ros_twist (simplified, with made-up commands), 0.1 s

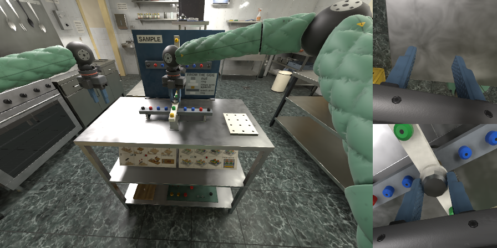R 771 70 127, 0 -1 -100, -30 -95 1, 33. L 724 442 142, 0 0 -100, -14 -99 0, 50. Camera 150 5 431, 80 0 -61, 1 -100 0

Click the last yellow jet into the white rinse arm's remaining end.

right_twist: {linear: {x: 0.000, y: 0.001, z: 0.000}, angular: {x: 0.00, y: 0.00, z: 0.00}}
right_gripper: {position: 0.060}
left_twist: {linear: {x: 0.000, y: 0.001, z: 0.000}, angular: {x: 0.00, y: 0.00, z: 0.00}}
left_gripper: {position: 0.050}
